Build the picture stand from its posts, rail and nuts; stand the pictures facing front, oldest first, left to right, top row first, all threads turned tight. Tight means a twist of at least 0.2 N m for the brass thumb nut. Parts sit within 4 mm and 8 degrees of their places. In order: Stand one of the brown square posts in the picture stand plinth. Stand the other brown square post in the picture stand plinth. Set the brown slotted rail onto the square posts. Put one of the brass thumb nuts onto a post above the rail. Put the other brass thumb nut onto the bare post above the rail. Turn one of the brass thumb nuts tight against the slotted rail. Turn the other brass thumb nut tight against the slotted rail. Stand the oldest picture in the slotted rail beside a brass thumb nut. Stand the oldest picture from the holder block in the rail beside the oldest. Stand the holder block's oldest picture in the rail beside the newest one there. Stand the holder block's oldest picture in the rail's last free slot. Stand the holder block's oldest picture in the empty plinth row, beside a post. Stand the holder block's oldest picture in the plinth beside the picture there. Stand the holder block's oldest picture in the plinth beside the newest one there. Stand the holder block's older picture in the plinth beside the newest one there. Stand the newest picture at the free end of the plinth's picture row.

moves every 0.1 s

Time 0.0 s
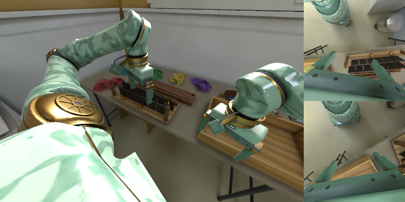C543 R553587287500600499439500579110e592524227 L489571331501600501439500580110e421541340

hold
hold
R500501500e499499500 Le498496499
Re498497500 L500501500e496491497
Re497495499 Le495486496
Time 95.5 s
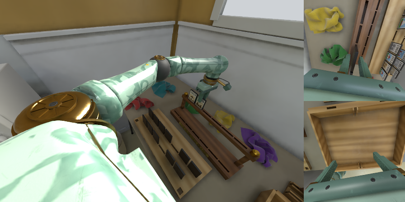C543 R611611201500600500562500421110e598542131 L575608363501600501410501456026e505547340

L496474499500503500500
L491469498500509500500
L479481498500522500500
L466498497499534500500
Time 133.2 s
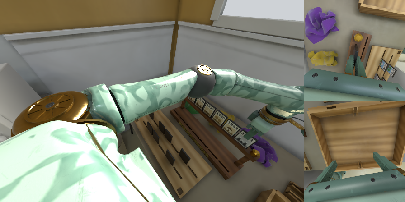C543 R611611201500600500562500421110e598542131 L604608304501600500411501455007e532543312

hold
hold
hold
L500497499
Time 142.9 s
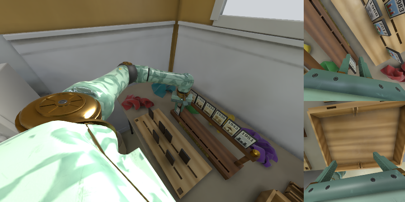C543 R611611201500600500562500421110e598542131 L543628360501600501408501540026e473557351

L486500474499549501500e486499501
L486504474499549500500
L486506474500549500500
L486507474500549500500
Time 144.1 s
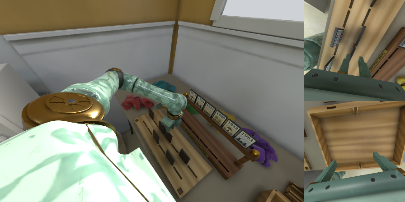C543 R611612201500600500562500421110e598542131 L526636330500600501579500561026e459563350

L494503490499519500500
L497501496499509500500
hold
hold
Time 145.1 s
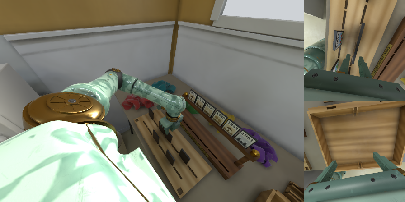C543 R611612201500600500562500421110e598542131 L525637328500600500586500551026e458564350

L500507499501500500500
L500513500
L500517501501500499500
L500516500
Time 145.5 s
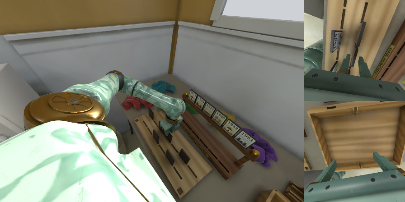C543 R611612201500600500562500421110e598543131 L525642328500600501586500551026e459566349

L500511500500500499474
L500505500500500500500
hold
hold
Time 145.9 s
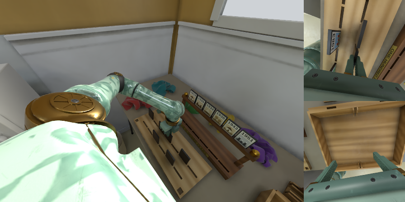C543 R611612201500600500562500421110e598543131 L526644328500600501586499551007e459568349

L500500500
L500496500
L500489500
L500475500
L500463500
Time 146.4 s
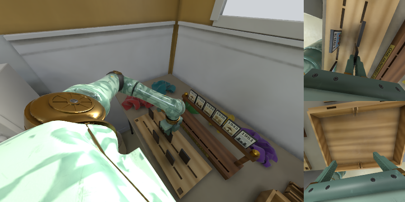C543 R611612201500600500562500421110e598542131 L526641328500600501586499551007e458566349

L500454500500499500500
L501452501500496500500
L504461505500486500500
L508475509500475501500e506484504
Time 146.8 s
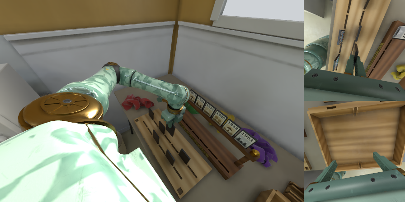C543 R611612201500600500562500421110e598543131 L526621329501600501581498559007e457557351

L512490514500463501500e510490503
L514500517500454500500e512496501
L515506518500450500500e512500500
L516507519500449499500e512499500
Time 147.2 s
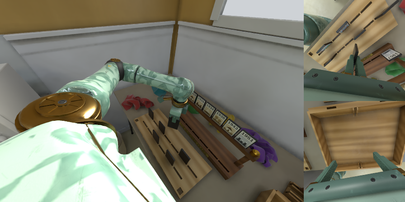C543 R611611201500600500562500421110e598542131 L532620336500600501532499595007e462554352

L516509518500449499500
L515510518500449500500
L515511518500450500500
L515511519501450500500
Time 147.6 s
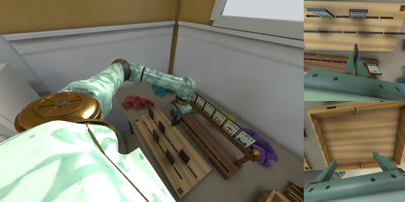C543 R611612201500600500562500421110e598542131 L539624343500600500460500592007e468555352

L515511518501449500500
L515512518501449500500
L516512519500449500500
L516512519500450500500
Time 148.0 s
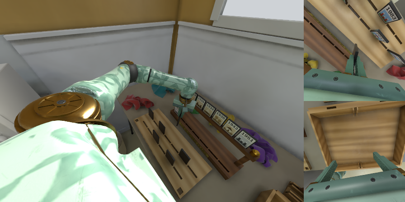C543 R611611201500600500562500421110e598542131 L545629351499600500408500540007e475556351

L515511518501450500500
L514511517501452500500
L512509514501459500500
L509507511501468500500
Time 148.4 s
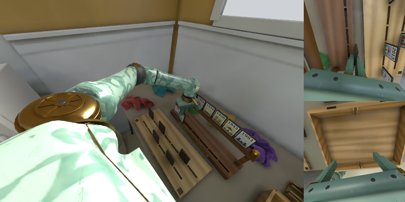C543 R611611201500600500562500421110e598542131 L551634358499600500403499474007e482558349

L506504507500480499500
L503502503500490499500
L501500501500496500500
hold
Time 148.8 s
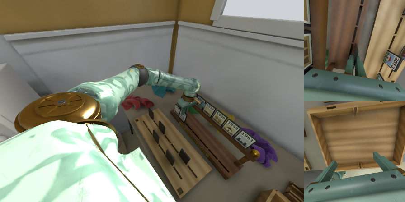C543 R611611201500600500562500421110e598542131 L553635360500600500411500455007e485559348

hold
hold
hold
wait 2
L504501505
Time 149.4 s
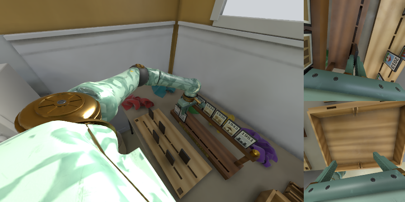C543 R611612201500600500562500421110e598542131 L553635361500600500411500455007e485558348

L508502510501500499500
L506504507
L501506502
L499509499
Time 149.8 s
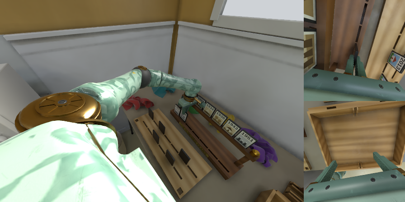C543 R611612201500600500562500421110e598542131 L555638363501600500411501455007e487560347

L500510499
L500510500
L500508500
L499504500
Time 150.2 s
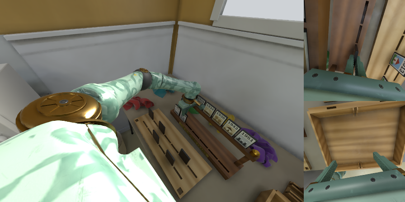C543 R611612201500600500562500421110e598543131 L555641363501600501411501455007e488562346

hold
hold
L499503500500500501519
hold
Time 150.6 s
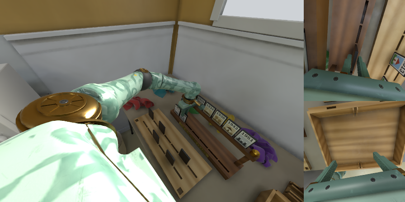C543 R611612201500600500562500421110e598543131 L555641363500600501410501455018e489562346

hold
hold
L500497500
L500492500
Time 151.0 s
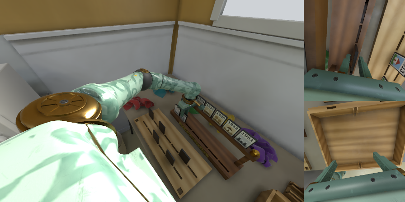C543 R611611201500600500562500421110e598542131 L555642363500600501410500455026e489562346

L499486500
L494477501
L487473501
L474480503500499500500e471484511
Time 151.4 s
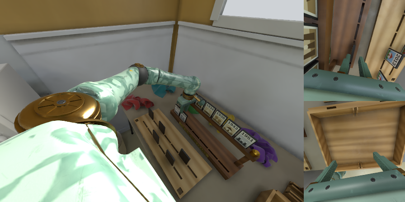C543 R611612201500600500562500421110e598542131 L553633363500600501410501455026e484558348

L461492505499498500500
L452500507499498500500
L448504508499498500500
L447506507499498500500
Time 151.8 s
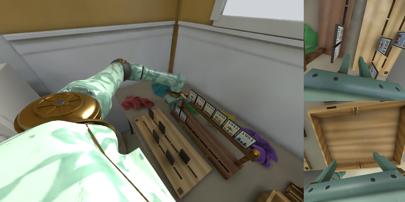C543 R611611201500600500562500421110e598542131 L532632367501600500412501453026e466554352

L447507507500498501500
L448506507500498501500
L448506508499498501500
L452505507499498500500
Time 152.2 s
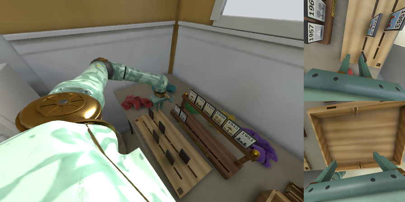C543 R611611201500600500562500421110e598542131 L510635370500600500413500450026e447553351

L457505506500498500500
L470503504
L482502502
hold
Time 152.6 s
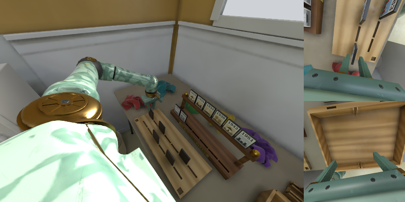C543 R611611201500600500562500421110e598542131 L499636371500600500414501449026e437551348

L498500500
L500499500500499500500
hold
hold
hold
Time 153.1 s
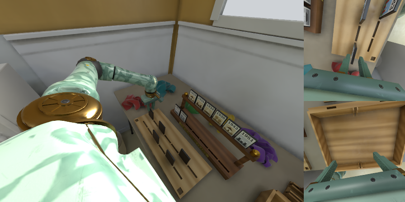C543 R611611201500600500562500421110e598542131 L499636371500600500414500448026e437551348

L500503500
L500507500
L500513501
L500517501
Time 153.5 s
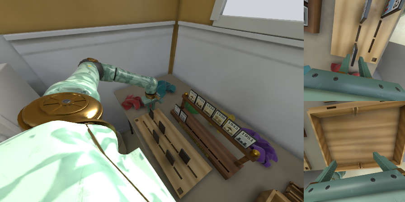C543 R611611201500600500562500421110e598542131 L499640372500600500414500448026e438552348

L500515500
L499510500501500500474
L500505500
hold
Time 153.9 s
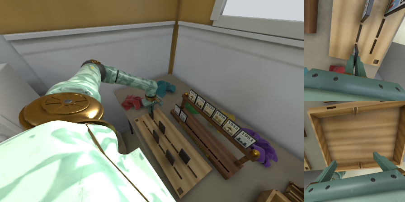C543 R611611201500600500562500421110e598542131 L499644372500600501414501448007e439554348

hold
L500500500
L500496500
L500491500500501500500
L503482498500506500500
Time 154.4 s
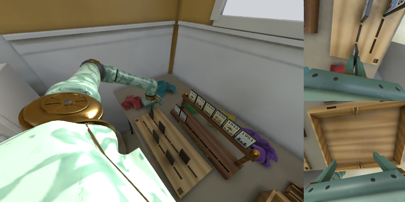C543 R611611201500600500562500421110e598542131 L499642372500600501414501450007e439553348

L509477496500513500500
L517480493500526500500
L525487489499537500500e516498505
L530493487499545500500
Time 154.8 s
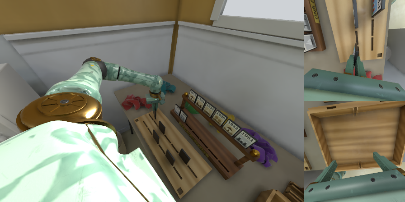C543 R611611201500600500562500421110e598543131 L507635368500600500401500489007e441552349

L533495486500548500500
L533497486500549500500
L533496486500550500500
L532497486500550500500
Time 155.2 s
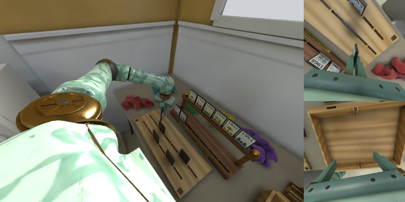C543 R611612201500600500562500421110e598543131 L519633363500600500413500550007e452554351

L533497486500550499500
L533499486500549499500
L533500486500549500500e530505500
L532501486500550500500e531505499
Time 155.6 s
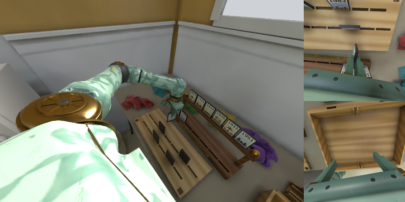C543 R611611201500600500562500421110e598542131 L533633357500600500467500595007e464557351

L532502487500550500500
L533502486500550499500
L533503485500550499500
L532503486500550499500
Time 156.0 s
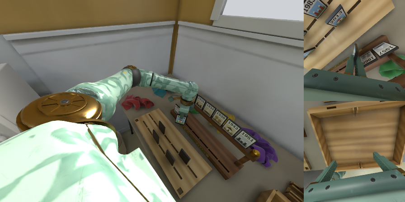C543 R611611201500600500562500421110e598542131 L549634351500600500547500588007e477561349

L531503487500548500500
L527502489500541500500
L522501491500533499500
L514501494500522499500
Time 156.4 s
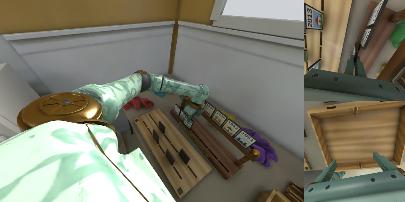C543 R611611201500600500562500421110e598542131 L560635346500600500586500550007e487564345

L506500497500511500500
L501500499500504500500
hold
hold
L500499499
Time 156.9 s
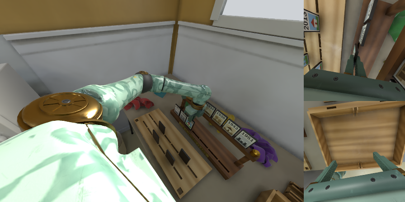C543 R611611201500600500562500421110e598542131 L560635346500600500589500545007e489565345

hold
hold
hold
L504500505501501500500
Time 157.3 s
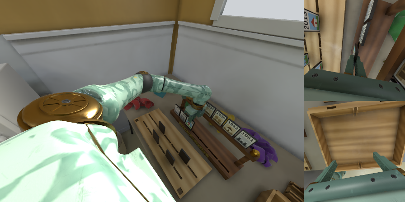C543 R611611201500600500562500421110e598542131 L561635346500600500589500545007e489565345

L509501508
L507503506
L502506501
L499509500
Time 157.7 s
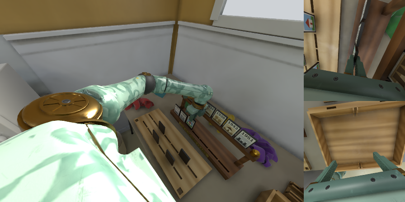C543 R611611201500600500562500421110e598542131 L563637348500600501590500544007e492566343

L499510500
L500510500
L500508500
hold
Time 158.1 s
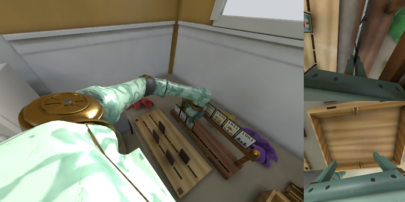C543 R611611201500600500562500421110e598542131 L563640348500600501590500544007e492568342

hold
hold
L500502499500500500519
hold
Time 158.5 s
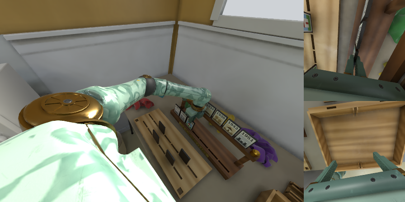C543 R611611201500600500562500421110e598542131 L563641348500600501590500544012e493568342

hold
hold
L500498500
L500492500
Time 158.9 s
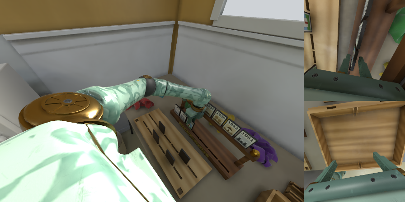C543 R611611201500600500562500421110e598542131 L563641348500600501590500544026e493568342

L499484500
L493476498
L485473495500499500500e483482512
L473481490
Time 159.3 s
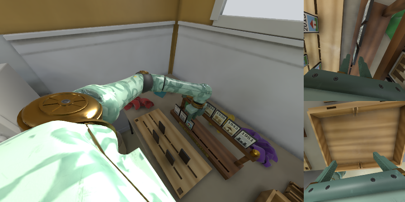C543 R611611201500600500562500421110e598542131 L560633347500600501589499545026e488563345

L461493485500498500500
L452502481
L449505480499498501500
L448506480499498501500
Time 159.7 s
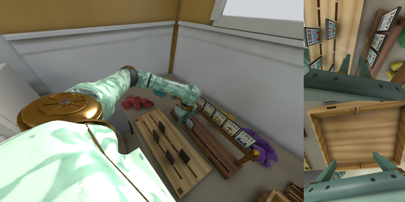C543 R611611201500600500562500421110e598542131 L545631341501600502589498546026e472561350

L448507480499498501500
L447507480499498501500
L448507480499498501500
L450506481499498501500
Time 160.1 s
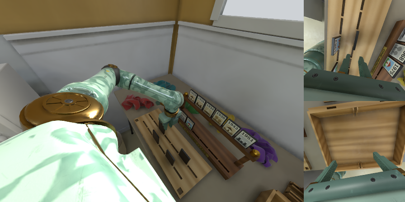C543 R611611201500600500562500421110e598542131 L521634332501600501587499550026e453560350

L455505483499498501500
L468504487
L480503492
L491501496
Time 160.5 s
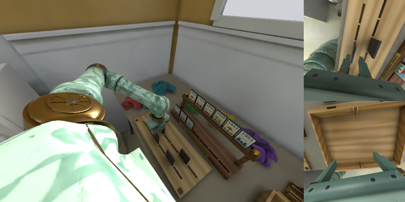C543 R611611201500600500562500421110e598542131 L508636327500600500586500551026e442558348

hold
hold
hold
hold
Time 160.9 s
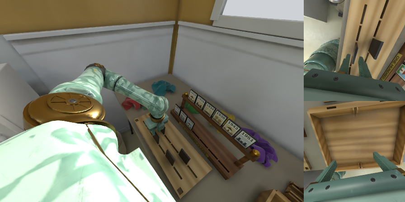C543 R611611201500600500562500421110e598542131 L506636327500600500586500551026e441558348

hold
hold
hold
L500503500
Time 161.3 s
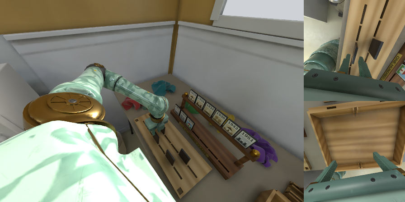C543 R611611201500600500562500421110e598542131 L507636327500600500586500551026e441558348

L500508500
L500514500501500499500
L500517501
L500515501
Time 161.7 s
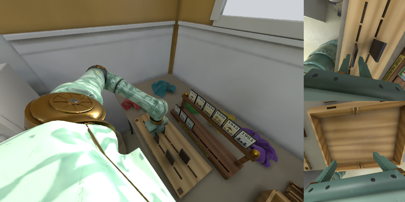C543 R611611201500600500562500421110e598542131 L507641327500600501586499551026e442560348

L500510500500500500474
L500505500
hold
hold
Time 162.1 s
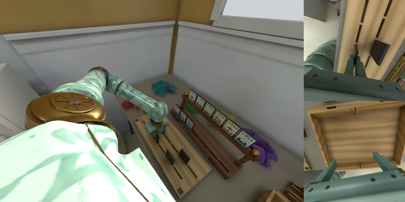C543 R611611201500600500562500421110e598542131 L507644327500600501586499551007e443561348

L499499500
L499495500
L501489500500499500500
L505481500500493500500
